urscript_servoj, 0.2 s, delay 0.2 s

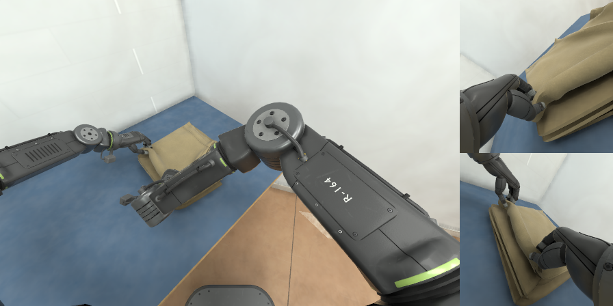R joints 92 -20 -120 90 44 -81 138, 434 193 73, 22 17 -96, 97 -15 19, 0, tips 17 42 102, 13 56 105, 3 51 104, -10 45 101, -23 50 92. L joints 74 63 -95 79 127 -30 -54, 590 323 71, 16 -14 -98, -72 66 -21, 1, tips 18 -36 102, 16 -52 106, 4 -47 105, -11 -45 103, -23 -71 92. Torso joints 695. Base. Head 0 49. Camera 132 2 583, 66 0 -75, 0 -100 0
servoj([1.6027, -0.3417, -2.0957, 1.5731, 0.7635, -1.4081, 2.4107]) # right
rq_move(255) # right
set_thumb([0.017, 0.042, 0.102]) # right
set_index([0.013, 0.056, 0.105]) # right
set_middle([0.003, 0.051, 0.104]) # right
set_ring([-0.010, 0.045, 0.101]) # right
set_little([-0.023, 0.050, 0.092]) # right
servoj([1.2943, 1.0968, -1.6609, 1.3734, 2.2176, -0.5152, -0.9468]) # left
rq_move(252) # left
set_thumb([0.018, -0.036, 0.102]) # left
set_index([0.016, -0.052, 0.106]) # left
set_middle([0.004, -0.047, 0.105]) # left
set_ring([-0.011, -0.045, 0.103]) # left
set_little([-0.023, -0.071, 0.092]) # left
set_torso([0.695])
set_base([0.000, 0.000, 0.0000])
set_head([-0.0017, 0.8488])

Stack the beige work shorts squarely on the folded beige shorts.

servoj([1.6015, -0.3409, -2.0955, 1.5736, 0.7627, -1.4073, 2.4128]) # right
rq_move(20) # right
set_thumb([0.012, -0.009, 0.103]) # right
set_index([0.018, 0.083, 0.105]) # right
set_middle([0.004, 0.081, 0.106]) # right
set_ring([-0.010, 0.081, 0.102]) # right
set_little([-0.024, 0.079, 0.090]) # right
servoj([1.2960, 1.0956, -1.6641, 1.3736, 2.2127, -0.5138, -0.9414]) # left
rq_move(27) # left
set_thumb([0.012, 0.008, 0.103]) # left
set_index([0.019, -0.083, 0.104]) # left
set_middle([0.003, -0.077, 0.106]) # left
set_ring([-0.012, -0.075, 0.103]) # left
set_little([-0.023, -0.080, 0.090]) # left
set_base([0.000, 0.000, -0.0002])
